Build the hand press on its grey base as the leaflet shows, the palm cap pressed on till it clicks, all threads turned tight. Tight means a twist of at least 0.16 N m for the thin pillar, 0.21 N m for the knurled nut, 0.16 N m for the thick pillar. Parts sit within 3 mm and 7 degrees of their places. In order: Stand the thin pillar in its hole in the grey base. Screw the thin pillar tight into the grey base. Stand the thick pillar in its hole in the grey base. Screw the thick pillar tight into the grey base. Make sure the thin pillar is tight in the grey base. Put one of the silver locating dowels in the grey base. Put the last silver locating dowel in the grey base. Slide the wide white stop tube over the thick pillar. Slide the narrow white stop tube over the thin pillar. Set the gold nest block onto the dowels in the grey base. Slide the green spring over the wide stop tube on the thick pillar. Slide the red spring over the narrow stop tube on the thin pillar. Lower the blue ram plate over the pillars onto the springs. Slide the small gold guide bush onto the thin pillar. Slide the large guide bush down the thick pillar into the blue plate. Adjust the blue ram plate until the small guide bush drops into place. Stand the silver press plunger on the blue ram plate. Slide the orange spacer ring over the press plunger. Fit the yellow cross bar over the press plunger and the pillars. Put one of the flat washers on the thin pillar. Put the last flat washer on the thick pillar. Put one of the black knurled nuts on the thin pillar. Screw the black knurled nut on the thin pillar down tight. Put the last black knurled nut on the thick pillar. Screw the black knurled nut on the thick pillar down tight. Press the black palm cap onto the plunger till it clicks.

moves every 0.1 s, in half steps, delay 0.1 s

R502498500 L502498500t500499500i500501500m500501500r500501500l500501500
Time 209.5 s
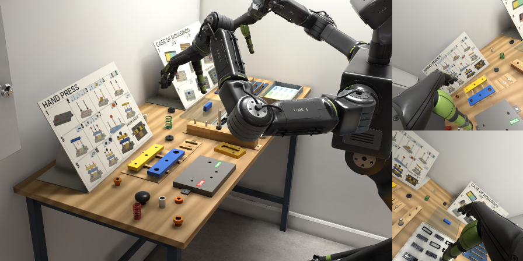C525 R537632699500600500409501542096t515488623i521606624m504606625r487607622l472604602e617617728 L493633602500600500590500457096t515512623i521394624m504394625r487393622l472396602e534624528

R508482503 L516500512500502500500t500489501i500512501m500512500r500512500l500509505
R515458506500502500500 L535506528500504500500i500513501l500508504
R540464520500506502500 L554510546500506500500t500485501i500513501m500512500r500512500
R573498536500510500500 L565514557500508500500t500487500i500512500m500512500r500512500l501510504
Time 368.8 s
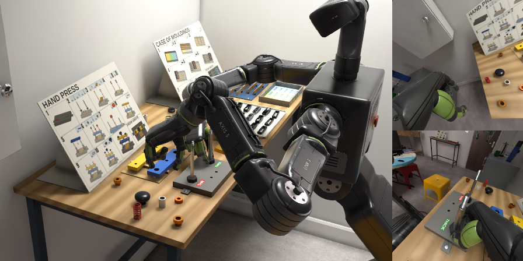C525 R513697611539591484460501408010t515529624i515565625m506543567r490540559l479539554e565644681 L483649514500600501600500490026t515482624i515425625m506457574r490460566l478461560e543635453

R502498504498542501500
R502500504499542503500
R502500504501542502500m500501498r500501498l500501499
R504498503500542500500e530474526
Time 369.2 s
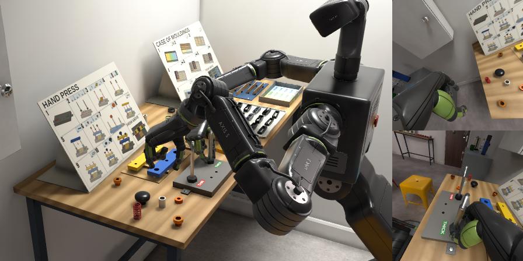C525 R513697611532591472434500425010t516529624i515565625m506543564r490541557l479540552e572641688 L483649514500600501600500490026t515482624i515425625m506457574r490460566l478461560e543635453

R504498503500542500500
R502500504500542500500m500501499r499501499l500501499
R502500504501542502500
R504500503501542502500e511446508
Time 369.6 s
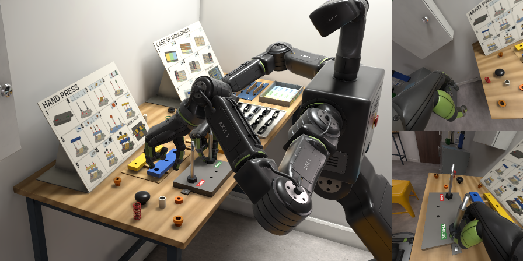C525 R514697611522591464414501449011t516529624i515564625m506545563r490542556l478541551e577633692 L483649514500600501600500490026t515482624i515425625m506457574r490460566l478461560e543635453

R504500503500542500500 Le497506504
R504500503500542500500
R505500502500542500500
R505500502500542500500
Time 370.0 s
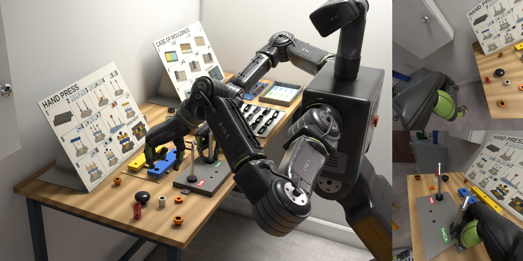C525 R514697611510591460403500477011t515529624i515565625m506545562r490542556l478541551e579628693 L483649514500600501600500490026t515482624i515425625m506457574r490460566l478461560e543636453

R505500502500542500500
R505502502500544500500
R505502502500544500500
R505502502500542500500
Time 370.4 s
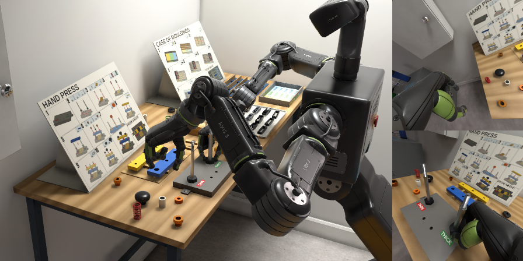C525 R514697611496591458400500509011t515529624i515565625m506545562r490542556l478541551e581638694 L483649514500600501600500490026t515482624i515425625m506457574r490460566l478461560e543635453

R505502502500542500500
R504502500500542500500
R504500500500534500500e476516483
hold
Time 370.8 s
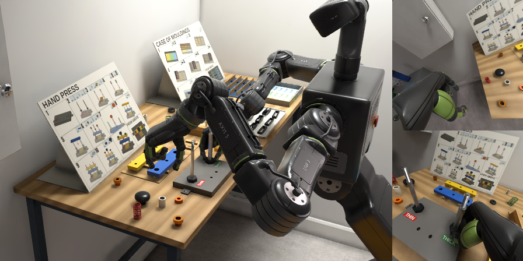C525 R514697611484590460407500537011t515529624i515565625m506545562r490542556l478541551e577644691 L483649514500600501600500490026t515482624i515425625m506457574r490460566l478461560e543636453

R501500502502504499500
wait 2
Rt502521493i504479493
Rt499500500i500499500
Rt500498500i500502500
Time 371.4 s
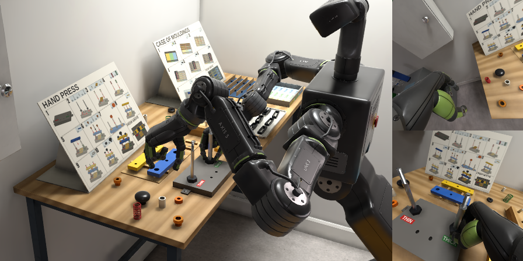C525 R514697611484591461408500538011t516529624i516565625m506545562r490542556l478541551e577643691 L483649514500600501600500490026t515482624i515425625m506457574r490460566l478461560e543636453

Rt500496500i499504500
Rt500491500i500508500m500499503r500499502l500499501
R503500501i500509500m500499506r500498506l501497503
Rt500495500i500504500r500499505l501498505
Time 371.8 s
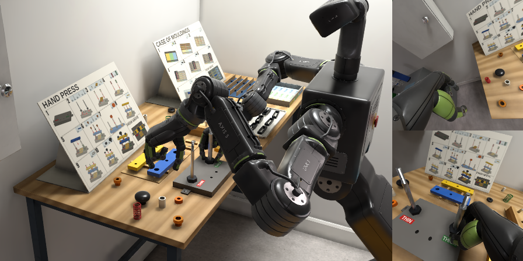C525 R514698611484591461408500538021t515522624i515571625m506544564r490542557l478541551e577643691 L483649514500600501600500490026t515482624i515425625m506457574r490460566l478461560e543636453

Rt499500500m500500506
R501496502500494500500t500501500m500500506r500500502
R501492502500484500500t500501500i500499500r500500502l500501503
R499488503500464500500
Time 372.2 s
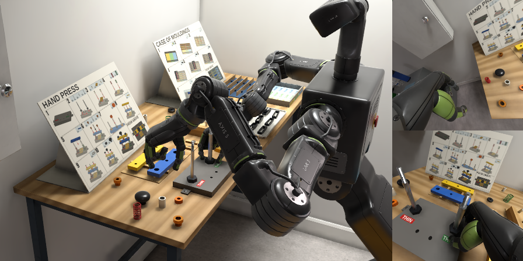C525 R514697611485591461406500535024t515520624i515574625m506544572r490541562l479539556e578642692 L483649514500600501600500490026t515482624i515425625m506457574r490460566l478461560e543636453

R497488504501434497500m500500502r500500502l500500503
R495488503499424498500m500500501r500500502e513428514
R495488503498432501500r500500502
R494492501498444501500r500500502
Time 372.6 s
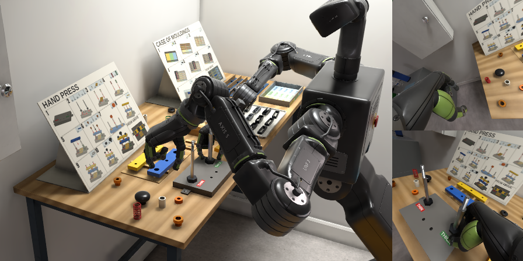C525 R514696611505591459400501491024t515520624i515574625m506544574r490541564l478539559e580630694 L483649514500600501600500490026t515482624i515425625m506457574r490460566l478461560e543635453

R494494501498452501500
R495494503498456501500r500499501e487502491
R496498502500452500500
R500500500500444500500
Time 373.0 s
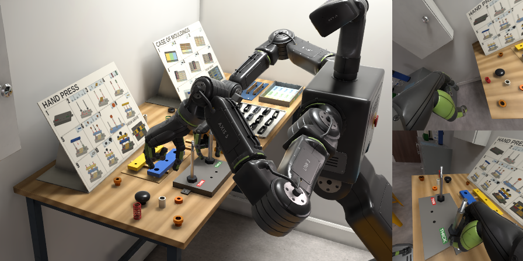C525 R513695612519591463410501457024t515520624i515574625m506544574r490540566l478539559e577629692 L483650514500600501600500490026t515482624i515425625m506457574r490460566l478461560e543636453

R498498496500428500500
R497498495500412500500
R498498490497400499500
R499500489497394499500
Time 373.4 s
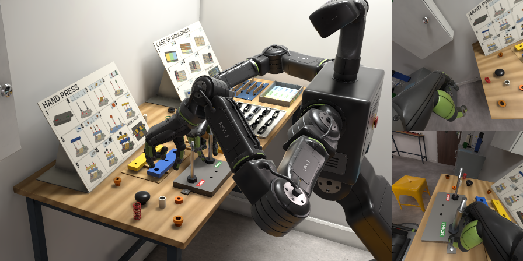C525 R513695611536591479447501415024t515520624i515573625m506544574r490540566l478539559e566641683 L483649514500600501600500490026t515482624i515425625m506457574r490460566l478461560e543636453

R502508490500390500500e406512387
R503516492501398502500e418502384
R503510496500434500500
R504504503502474499500
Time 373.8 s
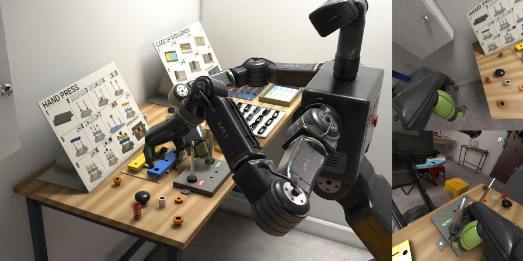C525 R513697610542591507518499402024t515520624i515574625m506544574r490540566l478539559e551644662 L483649514500600501600500490026t515482624i515425625m506457574r490460566l478461560e543635453

hold
R504500503
hold
hold
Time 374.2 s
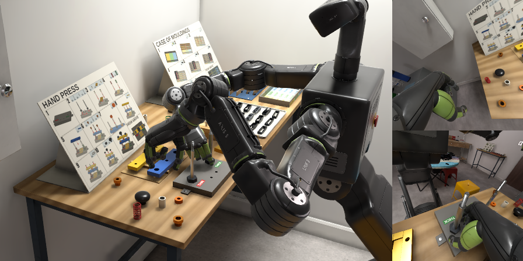C525 R513698611542590510523500403024t515520624i515573625m506544574r490540566l478539559e550644661 L483649514500600500600500490026t515482624i515425625m506457574r490460566l478461560e543635453

hold
hold
R503496501501514502500
R503494501499526503500
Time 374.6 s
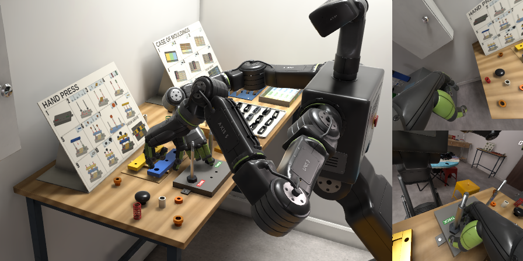C525 R513698610542590510522500402024t515520624i515573625m506544574r490540566l478539559e551643663 L483649514500600501600500490026t515482624i515425625m506457574r490460566l478461560e543635453

R502494504499520503500
hold
hold
hold
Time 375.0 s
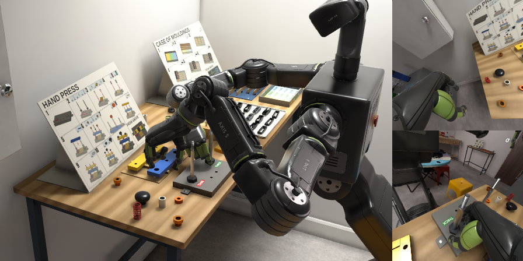C525 R513697610541591505510500401024t515520624i515573625m506544574r490540566l478539559e553644666 L483649514500600501600500490026t515482624i515425625m506457574r490460566l478461560e543635453

Rt500505500i500496500
hold
Ri500495500
Rt500504500i500495500
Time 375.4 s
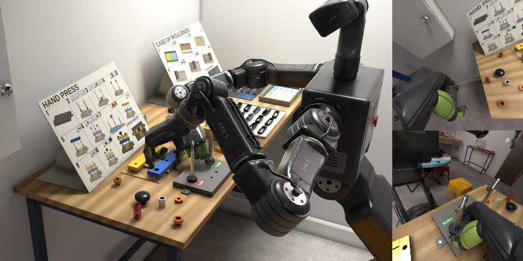C525 R513697610541591505510500401018t515524624i515570625m506544574r490540566l478539559e553644666 L483649514500600501600500490026t515482624i515425625m506457574r490460566l478461560e543635453

Rt500504500i500495500
Rt500504500i500495500
Rt500499500i500499500
Rt501514496i502485496m500500499r500501499l501500499
Rt503530489i505471488m500500497r500500497l501500497
Rt504540481i507462480
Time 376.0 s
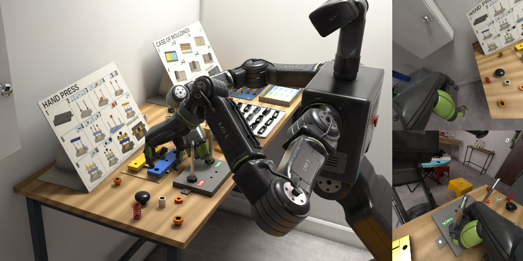C525 R513697610541591505511500401011t516528624i515565625m506544573r490540565l479539558e553644666 L483649514500600501600500490026t515482624i515425625m506457574r490460566l478461560e543635453

R503498501500508500500t504538482m500500497r500500497
R503498501499526498500t504539482i508462480m500500497r500500497l501501498
R503500501499538498500m500500497l501501498
R504504505500540500500t503533484i506469483m500500497r500500497l500501498e529500542
